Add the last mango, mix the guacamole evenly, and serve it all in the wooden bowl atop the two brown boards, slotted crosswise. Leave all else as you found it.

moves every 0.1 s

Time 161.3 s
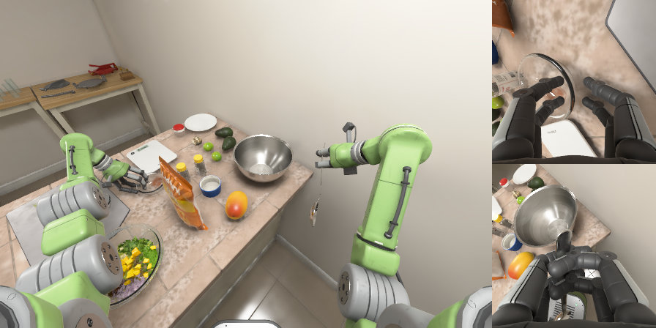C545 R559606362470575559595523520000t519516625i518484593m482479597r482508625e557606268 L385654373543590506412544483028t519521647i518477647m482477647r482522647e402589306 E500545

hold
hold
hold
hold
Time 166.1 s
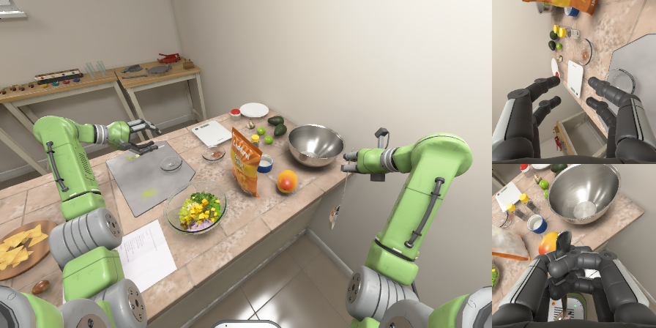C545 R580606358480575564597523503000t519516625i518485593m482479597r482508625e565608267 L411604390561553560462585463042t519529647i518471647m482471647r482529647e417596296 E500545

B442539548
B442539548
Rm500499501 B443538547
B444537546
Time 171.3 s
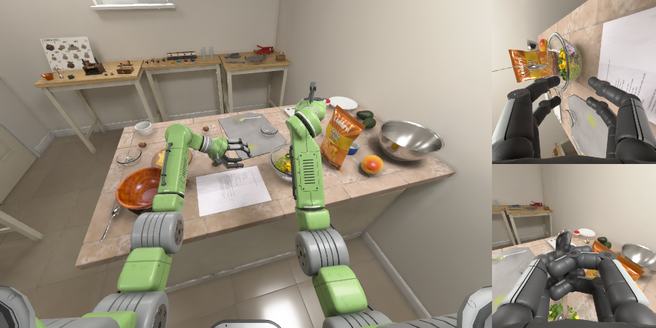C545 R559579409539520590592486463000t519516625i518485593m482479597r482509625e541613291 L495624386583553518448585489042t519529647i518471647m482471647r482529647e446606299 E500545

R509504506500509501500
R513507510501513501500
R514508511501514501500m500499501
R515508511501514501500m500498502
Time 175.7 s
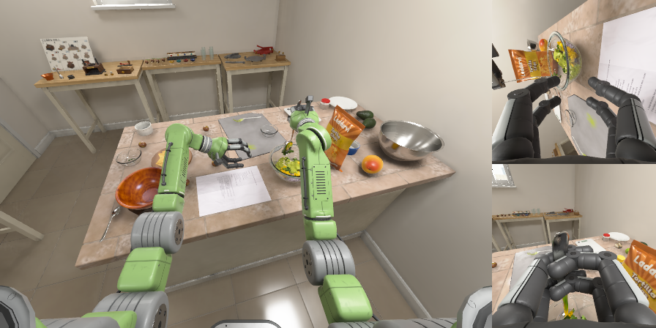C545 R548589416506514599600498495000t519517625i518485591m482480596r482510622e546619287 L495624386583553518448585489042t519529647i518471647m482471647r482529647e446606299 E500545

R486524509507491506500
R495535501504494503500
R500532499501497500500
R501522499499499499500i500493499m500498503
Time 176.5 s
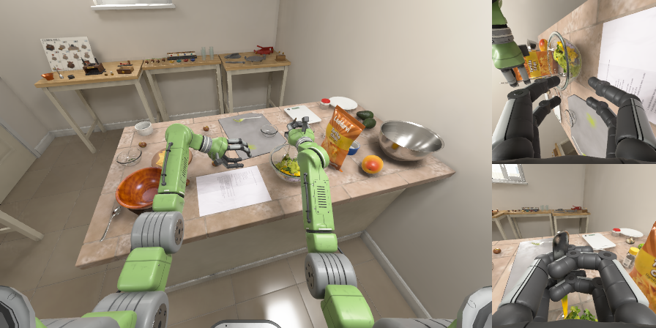C545 R549607415499516599600494502000t519517624i518485591m482479596r482509622e548626282 L495624386583553518448585489042t519529647i518471647m482471647r482529647e446606299 E500545

R520504482495500493500r500510492
R521497481495498493500
R520489483496492495500i500493499m500500501
R513476488498488498500
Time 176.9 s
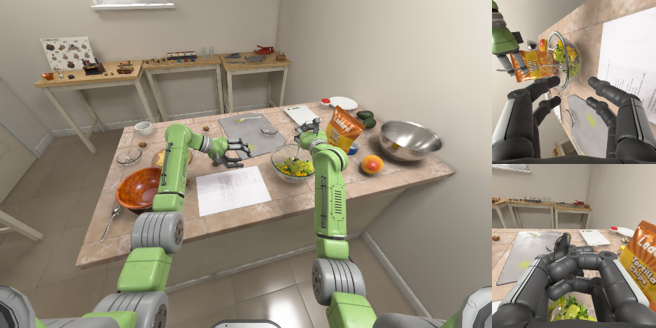C545 R556605409493521598599488510000t519518624i518486590m482478597r482507624e551626278 L495624386583553518448585489042t519529647i518471647m482471647r482529647e446606299 E500545

R501464494499488499500i500493499
R488459501499488500500
R475463505499488503500m500499502
R466473506500488507500i500493499m500497503
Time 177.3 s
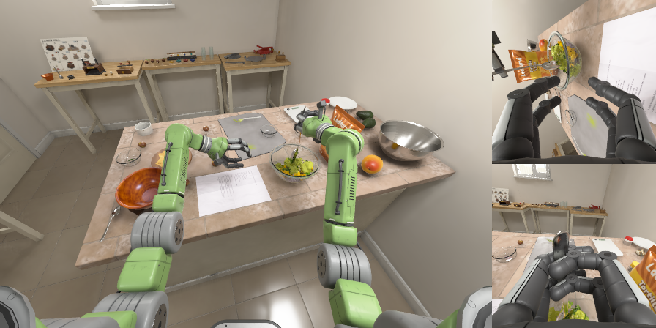C545 R549590410475520595596492527000t519518624i518486591m482480596r482510622e554619284 L495624386583553518448585489042t519529647i518471647m482471647r482529647e446606299 E500545

R463486503500489511500
R469495500500492510500
R484499498
R496499498
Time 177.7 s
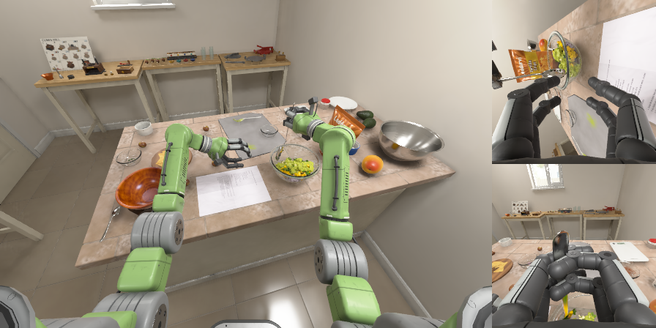C545 R538589410465517592594502535000t519517623i518486591m482480596r482510622e553618286 L495624386583553518448585489042t519529647i518471647m482471647r482529647e446606299 E500545

hold
hold
hold
hold
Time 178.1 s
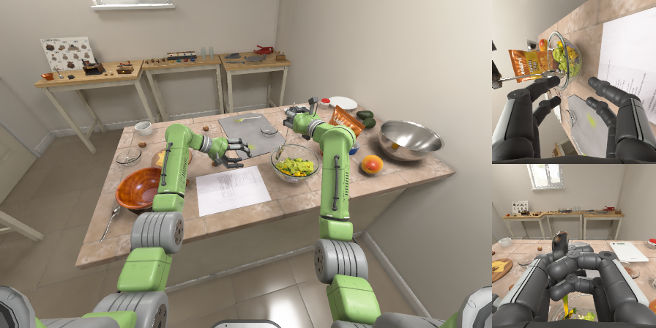C545 R538589410465517592594502535000t519517625i518485591m482480596r482510622e552618286 L495624386583553518448585489042t519529647i518471647m482471647r482529647e446606299 E500545

hold
hold
R500499498500500501500
hold
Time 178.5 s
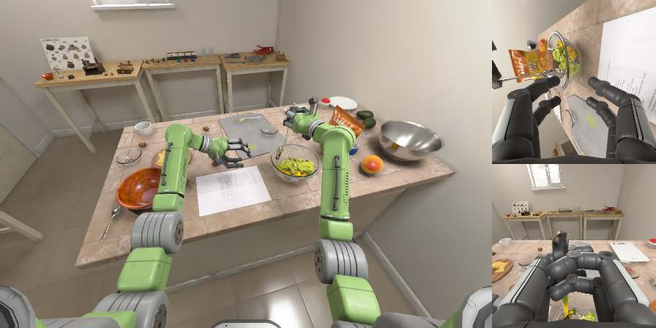C545 R539589410465517592594503535000t519518624i518485591m482480596r482510622e553618286 L495624386583553518448585489042t519529647i518471647m482471647r482529647e446606299 E500545

hold
hold
hold
hold
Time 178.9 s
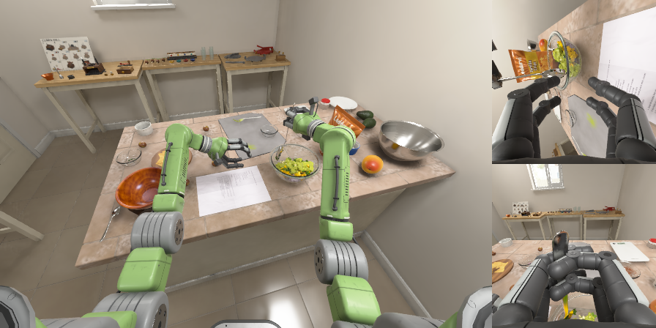C545 R539589410465517592594503535000t519517623i518486591m482480596r482510622e553618286 L495624386583553518448585489042t519529647i518471647m482471647r482529647e446606299 E500545

hold
Rm500497503
Rm500496503
Rm500495501
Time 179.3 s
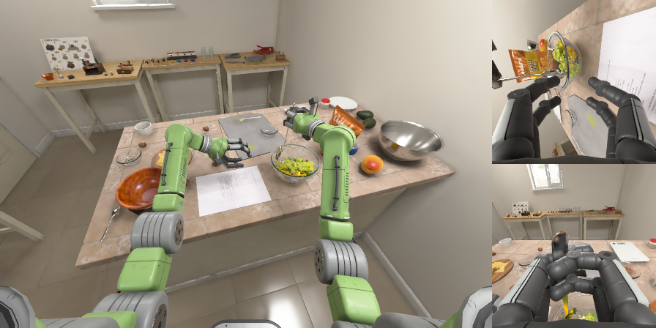C545 R539589410465517592594503535000t519517625i518485591m482480596r482510622e553618286 L495624386583553518448585489042t519529647i518471647m482471647r482529647e446606299 E500545

Ri500493499
Rm500494500
Rm500494499
hold
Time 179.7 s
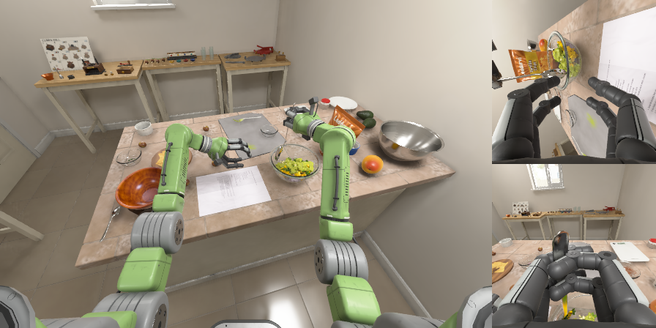C545 R539589410465517592594503535000t519517624i518485591m482479596r482509622e553618286 L495624386583553518448585489042t519529647i518471647m482471647r482529647e446606299 E500545

hold
hold
hold
hold
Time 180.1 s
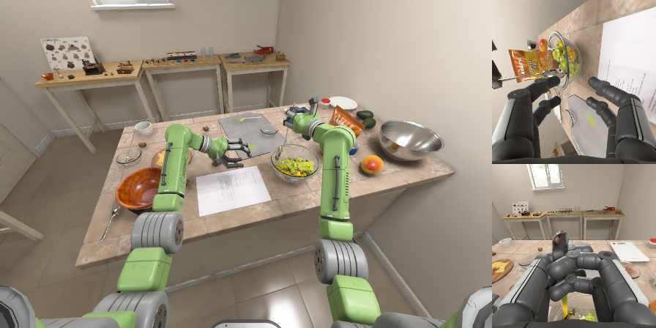C545 R539589410465517592594503535000t519517624i518485591m482479596r482509622e553618286 L495624386583553518448585489042t519529647i518471647m482471647r482529647e446606299 E500545

Rm500498503
Rm500498505
Rm500498504
Rm500497503
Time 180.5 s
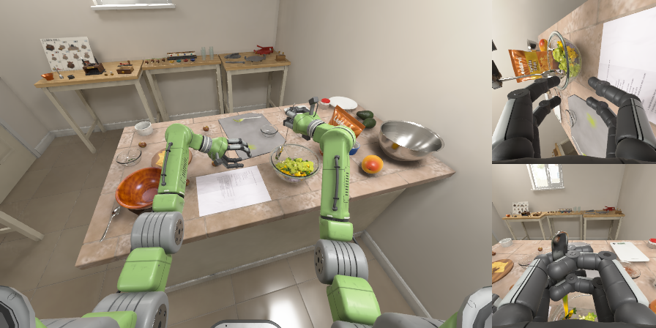C545 R539589410465517592594503535000t519517625i518485591m482480596r482510622e553618286 L495624386583553518448585489042t519529647i518471647m482471647r482529647e446606299 E500545

R499501499
R498517500497497502500m500496502
R497535500494494504500
R499537501496496502500
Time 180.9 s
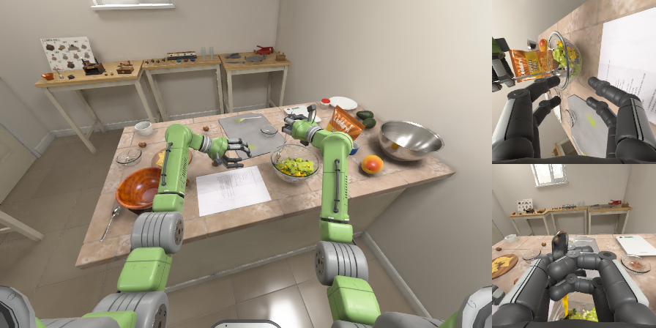C545 R538599411460520589591507540000t519517624i518485591m482480596r482510622e553619286 L495624386583553518448585489042t519529647i518471647m482471647r482529647e446606299 E500545

R501529502500499499500m500498502
R502520501502500497500m500497504
R504515499501501496500m500496502r500509492
R510511497501501495500m500495501
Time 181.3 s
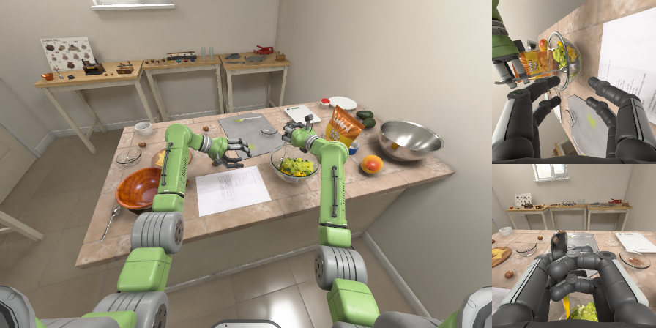C545 R539607411461521590592502540000t519517624i518485591m482480595r482510622e553622284 L495624386583553518448585489042t519529647i518471647m482471647r482529647e446606299 E500545

R517510496501500494500m500494499
R524507496500500491500m500493499
R529503498500500489500
R530495499500500492500m500500501
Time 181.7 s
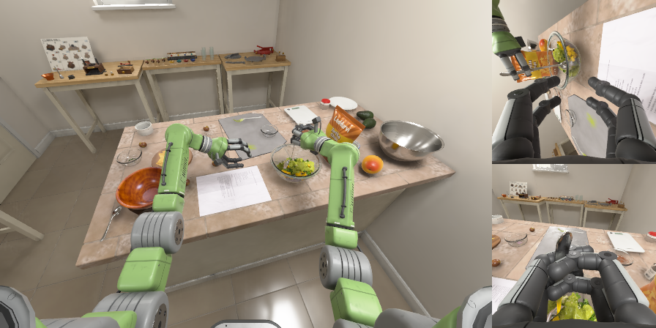C545 R550608411463525590591491540000t519518624i518486590m482477596r482505625e557623284 L495624387583553518448585489042t519529647i518471647m482471647r482529647e446606299 E500545

R530484500500500495500i500493499m500501501r500514489
R519468500500500497500t500510489
R504457498500500498500i500493499r500515488
R497457498500500496500r500513488
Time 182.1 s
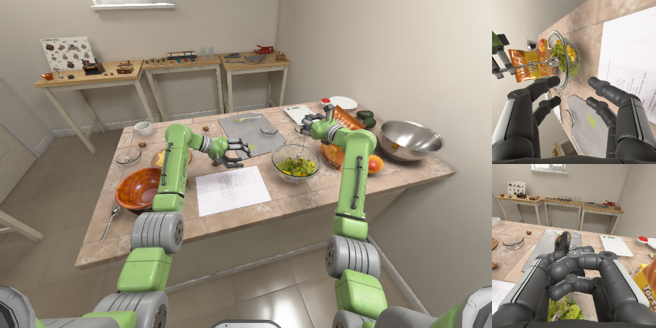C545 R555595411464525590591489539000t519518623i518486590m482480596r482509624e559617287 L495624386583553518448585489042t519529647i518471647m482471647r482529647e446606299 E500545

R496465499500500493500m500498502
R508479502501499490500
R521493504501499489500
R520514495501500492500
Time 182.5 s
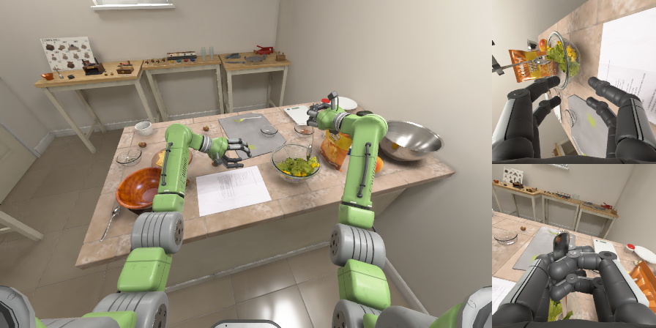C545 R561589412467529590589476540000t519518623i518486590m482480596r482510622e562611292 L495624386583553518448585489042t519529647i518471647m482471647r482529647e446606299 E500545

R510530484501500495500
R502535485500500498500m500496502
R498530495499500501500m500495501
R494527502498500503500m500494500
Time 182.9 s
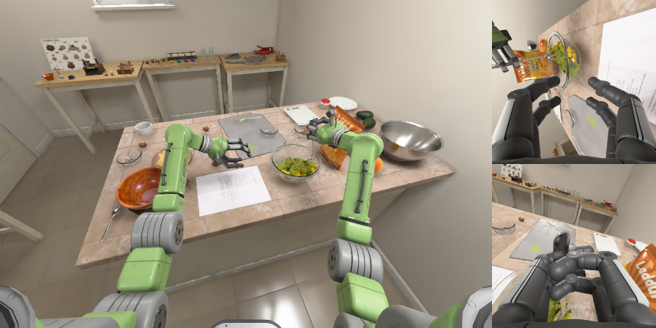C545 R561602409468529590589476540000t519518624i518486590m482479596r482509622e561618287 L495624386583553518448585489042t519529647i518471647m482471647r482529647e446606300 E500545

R492524505498500504500m500494499
R488519506499500505500m500493499
R482517505499500506500
R475512502499499509500
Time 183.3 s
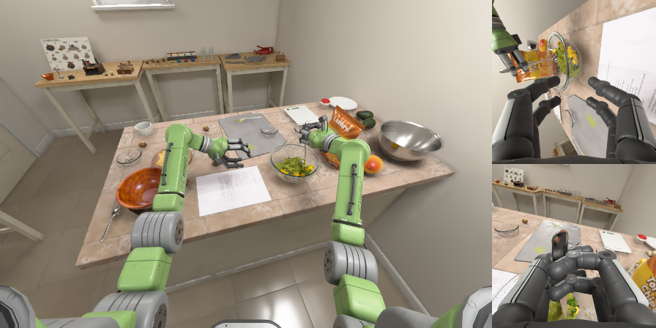C545 R555608411465528589590483540000t519517624i518485590m482479595r482510621e559621286 L495624387583553518448585489042t519529647i518471647m482471647r482529647e446606299 E500545

R471505500500500511500i500493499m500499504
R469495500501505509500i500493498m500497504r500509493
R472485502501511506500i500493498m500495501r500507493
R485469500501513504500t500513487m500493499
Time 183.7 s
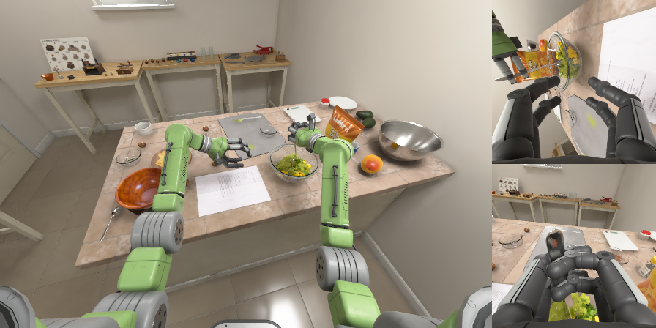C545 R544605411472526592594491531000t519516624i518484591m482482595r482512620e553621284 L495624386583553518448585489042t519529647i518471647m482471647r482529647e445606299 E500545

R502456497501513503500
R520457493500512499500m500493498r500508491
R533466489497512496500i500494500m500497503
R539482483495511492500i500493498
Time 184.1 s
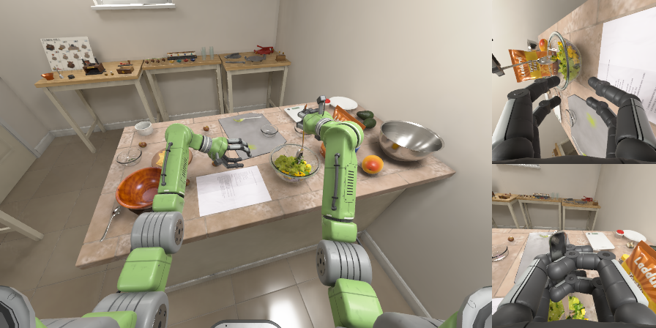C545 R555589408490529595598488515000t520517625i518485590m482480595r482510621e553615285 L495624386583553518448585489042t519529647i518471647m482471647r482529647e446606299 E500545

R536496480494510489500m500497503
R524510480495508491500m500496502
R509520483497506494500m500495501
R500530491499503498500m500494500
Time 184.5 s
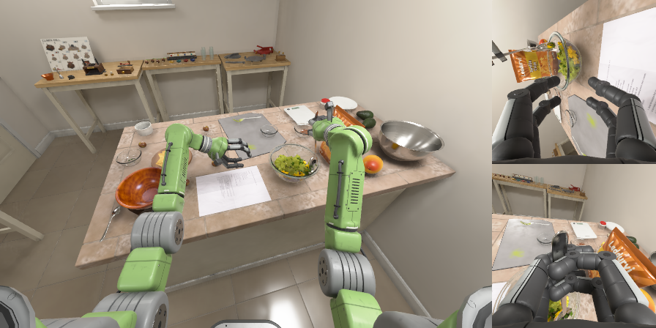C545 R564595401503535594597477505000t520518623i518485590m482479596r482508622e553617280 L495624386583553518448585489042t519529647i518471647m482471647r482529647e446606299 E500545

R498534499500501501500
R497532505501500502500
R495526508502500502500
R490521511502500503500i500494499m500500502
